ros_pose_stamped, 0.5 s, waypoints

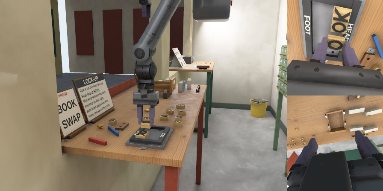R 446 -294 550, 0 0 -100, 0 -100 0, 94. L 214 520 69, 0 0 -100, 100 0 0, 37. Base. Camera -73 1505 395, 28 -94 -21, -96 -29 -1
right_pose: {position: {x: 0.4465, y: -0.2940, z: 0.5505}, orientation: {x: 1.000, y: 0.000, z: 0.000, w: 0.000}}
right_gripper: {position: 0.0940}
left_pose: {position: {x: 0.2137, y: 0.5205, z: 0.0690}, orientation: {x: 0.706, y: 0.708, z: 0.001, w: 0.000}}
left_gripper: {position: 0.0367}
base: {forward: 0.0000, left: 0.0000, turn_left: 0.000}

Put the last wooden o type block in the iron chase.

right_pose: {position: {x: 0.4464, y: -0.2941, z: 0.5495}, orientation: {x: 1.000, y: 0.000, z: 0.000, w: 0.000}}
left_pose: {position: {x: 0.2156, y: 0.5210, z: 0.0490}, orientation: {x: 0.707, y: 0.707, z: 0.001, w: 0.000}}
left_gripper: {position: 0.0000}
base: {forward: 0.0000, left: -0.0001, turn_left: 0.000}
